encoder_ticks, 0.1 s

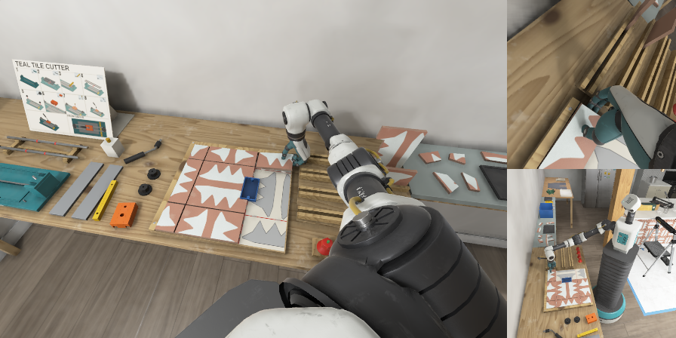R joints 29 46 46 -150 88 -70, 431 -556 30, 34 29 -89, -68 -58 -45, 30, tips 15 25 124, 23 71 125, 6 69 125, -10 41 65, -22 39 58. Torso joints 440. Base. Head -40 50. Camera 51 -56 706, 49 -41 -77, -64 -77 0
2373,2574,2566,339,3053,1248,30,15,25,124,23,71,125,6,69,125,-10,41,65,-22,39,58,440,0,0,2048,1593,2616

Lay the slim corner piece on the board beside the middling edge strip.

2389,2560,2569,277,3080,1256,35,15,21,124,23,72,125,6,73,125,-10,40,66,-22,39,59,440,0,0,2048,1593,2616
